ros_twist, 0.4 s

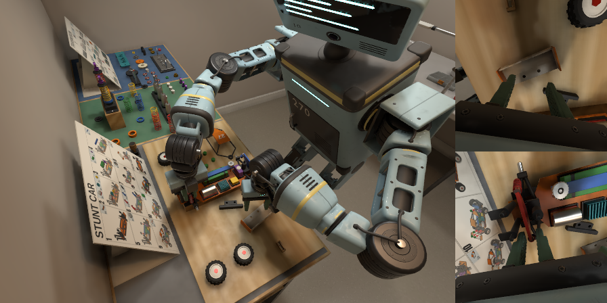R 599 35 100, 0 1 -100, -100 1 0, 18. L 416 149 62, 0 0 -100, 92 -39 0, 55. Base. Camera 709 437 742, -35 -59 -73, -88 47 4

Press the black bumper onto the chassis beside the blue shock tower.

right_twist: {linear: {x: -0.008, y: -0.039, z: 0.134}, angular: {x: 0.08, y: 0.08, z: 0.13}}
right_gripper: {position: 0.018}
left_twist: {linear: {x: 0.025, y: -0.035, z: 0.005}, angular: {x: 0.00, y: 0.00, z: 0.00}}
left_gripper: {position: 0.055}
cmd_vel: {linear: {x: 0.000, y: 0.000}, angular: {z: 0.000}}
